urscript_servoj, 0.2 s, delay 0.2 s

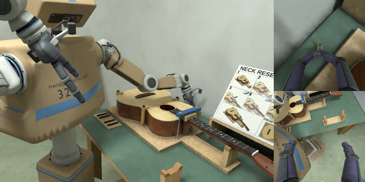R joints 127 49 -45 144 -81 46 -101, 231 -163 433, 32 46 -83, 69 -71 -13, 126, tips 0 -74 146, 0 74 147. L joints 44 24 56 51 14 -74 29, 460 675 41, 46 11 -88, 23 -97 0, 0, tips 0 8 145, 0 -6 146. Torso joints 603. Base. Camera 579 -573 612, -37 86 -35, 91 41 4
servoj([2.2238, 0.8610, -0.7867, 2.5157, -1.4136, 0.8059, -1.7715]) # right
rq_move(0) # right
set_thumb([0.000, -0.074, 0.146]) # right
set_index([0.000, 0.074, 0.147]) # right
servoj([0.7701, 0.4206, 0.9710, 0.8901, 0.2445, -1.2942, 0.5110]) # left
rq_move(255) # left
set_thumb([0.000, 0.008, 0.145]) # left
set_index([0.000, -0.006, 0.146]) # left
set_torso([0.603])
set_base([0.000, 0.000, 0.0000])

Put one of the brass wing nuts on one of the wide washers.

servoj([0.7737, 0.4181, 0.9273, 0.9688, 0.2756, -1.3767, 0.5159]) # left
set_thumb([0.000, -0.006, 0.138]) # left
set_index([0.000, 0.015, 0.135]) # left
